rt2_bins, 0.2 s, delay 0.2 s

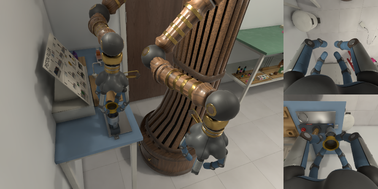R 592 175 979, 10 0 -99, 83 56 9, 51, tips 0 -35 178, 35 0 179, 0 36 178, -36 0 179. L 416 546 924, -2 -2 -100, -86 -50 2, 40, tips 0 30 179, 30 0 179, 0 -30 179, -30 0 179. Base. Camera 775 732 1514, -40 -66 -63, -86 51 2

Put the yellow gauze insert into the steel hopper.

0 128 128 118 127 130 128 208 128 128 128 128 126 128 128 128 128 128 127 129 128 128 128 128 128 128 202 128 128 128 128 128 128 128 128 128 128 128 128 128 128 128
